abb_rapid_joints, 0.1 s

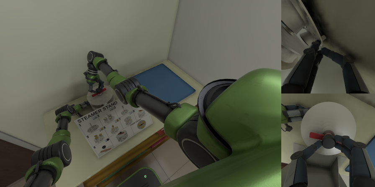R joints -6 59 35 39 -105 77, 733 -89 178, 0 0 -100, 43 -90 0, 29, tips 0 -23 145, 12 23 146, -12 23 146. L joints -7 41 30 12 -40 -85, 782 21 21, 41 -77 -48, 31 62 -72, 0, tips 0 -9 135, 12 -28 158, -12 -12 156. Torso joints 679. Base. Head -33 51. Camera 98 -41 838, 52 -34 -78, -54 -84 0
T_ROB_R: MoveAbsJ [-5.8,58.7,35.0,38.6,-105.5,76.7], vmax, fine, tool0;
T_ROB_R: g_MoveTo 29.4;
T_ROB_R: Set_thumb [0.0,-23.4,144.7];
T_ROB_R: Set_index [11.5,23.4,146.1];
T_ROB_R: Set_middle [-11.5,22.8,146.4];
T_ROB_L: MoveAbsJ [-7.0,41.4,30.5,11.8,-39.6,-84.8], vmax, fine, tool0;
T_ROB_L: g_MoveTo 0.0;
T_ROB_L: Set_thumb [0.0,-8.6,135.3];
T_ROB_L: Set_index [11.5,-28.3,157.8];
T_ROB_L: Set_middle [-11.5,-12.2,156.0];
Set_torso [678.8];
Set_base [0.0,0.0,0.0];
Set_head [-33.0,51.4];

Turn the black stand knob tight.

T_ROB_R: MoveAbsJ [-5.7,58.4,35.2,38.9,-104.4,78.0], vmax, fine, tool0;
T_ROB_R: g_MoveTo 12.2;
T_ROB_R: Set_thumb [0.0,9.5,128.2];
T_ROB_R: Set_index [11.5,-2.0,136.2];
T_ROB_R: Set_middle [-11.5,-3.7,135.7];
T_ROB_L: MoveAbsJ [-7.2,41.6,29.4,10.7,-39.0,-84.4], vmax, fine, tool0;
T_ROB_L: Set_thumb [0.0,-10.6,133.9];
T_ROB_L: Set_index [11.5,-10.3,155.5];
T_ROB_L: Set_middle [-11.5,-10.3,155.5];
Set_base [0.0,-0.1,0.0];
Set_head [-33.2,51.4];
